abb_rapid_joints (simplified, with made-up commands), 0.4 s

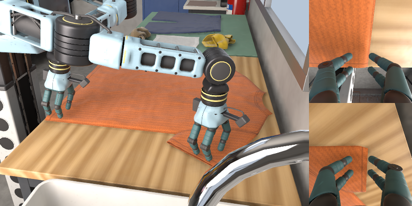R joints 81 29 -93 41 -90 80 -43, 621 -309 875, 0 0 -100, -56 -83 0, 35, tips 19 -26 131, 19 25 131, -19 25 131, -19 -25 131. L joints 82 -22 -104 94 -88 76 23, 159 -169 876, -19 1 -98, -4 -100 0, 36, tips 19 26 131, 19 -26 131, -19 -26 131, -19 26 131. Torso joints 703. Base. Camera 585 -943 1335, -14 87 -47, 99 15 -1
T_ROB_R: MoveAbsJ [81.2,28.7,-92.5,40.8,-90.1,79.7,-43.3], v10, fine, tool0;
T_ROB_R: g_MoveTo 35.4;
T_ROB_R: Set_thumb [18.6,-26.1,130.9];
T_ROB_R: Set_index [18.6,25.5,131.0];
T_ROB_R: Set_middle [-18.6,25.5,131.0];
T_ROB_R: Set_ring [-18.6,-25.5,131.0];
T_ROB_L: MoveAbsJ [82.0,-22.1,-103.9,94.0,-88.3,75.5,23.1], v10, fine, tool0;
T_ROB_L: g_MoveTo 35.8;
T_ROB_L: Set_thumb [18.6,26.1,130.9];
T_ROB_L: Set_index [18.6,-26.0,130.8];
T_ROB_L: Set_middle [-18.6,-25.9,130.8];
T_ROB_L: Set_ring [-18.6,25.9,130.8];
Set_torso [703.4];
Set_base [0.0,0.0,0.0];

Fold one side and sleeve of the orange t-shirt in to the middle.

T_ROB_R: MoveAbsJ [80.6,28.0,-92.6,39.8,-90.1,79.1,-43.6], v20, fine, tool0;
T_ROB_R: Set_thumb [18.6,-26.4,131.0];
T_ROB_R: Set_index [18.6,25.1,130.6];
T_ROB_R: Set_middle [-18.6,25.1,130.6];
T_ROB_R: Set_ring [-18.6,-25.1,130.6];
T_ROB_L: MoveAbsJ [81.6,-21.9,-104.7,93.8,-88.7,74.9,22.9], v20, fine, tool0;
T_ROB_L: g_MoveTo 36.3;
T_ROB_L: Set_thumb [18.6,26.4,131.0];
T_ROB_L: Set_index [18.6,-26.3,130.9];
T_ROB_L: Set_middle [-18.6,-26.3,130.9];
T_ROB_L: Set_ring [-18.6,26.0,130.9];
